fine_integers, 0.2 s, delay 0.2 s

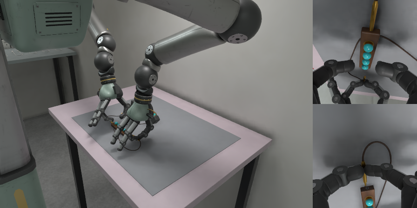R 266 -115 20, -17 1 -99, -99 3 17, 0, tips 0 -10 129, 23 85 141, 0 6 131, -23 85 142. L 265 17 42, -8 -42 -90, 100 -2 -8, 27, tips 0 24 129, 23 -99 132, 0 -21 131, -23 -103 129. Base. Camera -137 -668 487, 60 67 -43, 75 -66 2
26581,-11511,1990,21042,-21706,-1917,0,0,-1031,12904,2303,8538,14131,0,646,13130,-2303,8461,14158,26516,1654,4204,20105,20126,-5264,2711,0,2354,12915,2303,-9942,13199,0,-2127,13084,-2303,-10262,12915,0,0,0

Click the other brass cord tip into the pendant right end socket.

26608,-10641,1598,21191,-21540,-1969,0,0,1020,11204,2303,8316,14254,0,-2354,10331,-2303,8338,14260,26525,1670,4189,20104,20123,-5271,2737,0,2390,12898,2303,-10278,12862,0,-2139,13076,-2303,-10233,12945,3,-2,0
